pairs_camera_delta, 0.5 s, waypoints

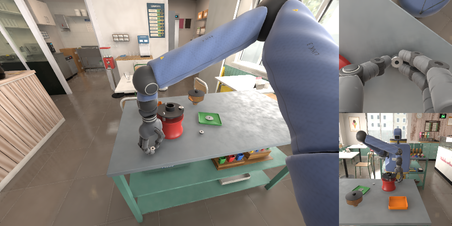R -83 175 578, 0 82 57, -78 36 -52, 14, tips 0 -19 176, 15 15 178, -15 18 178. Camera 1336, 0 -82 -57

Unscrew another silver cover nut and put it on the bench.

position x=+0 y=+0 z=+0 grip=+7 thumb thumb_x=+0 thumb_y=-4 thumb_z=+0 index index_x=+0 index_y=+5 index_z=+0 middle middle_x=+0 middle_y=+5 middle_z=+0
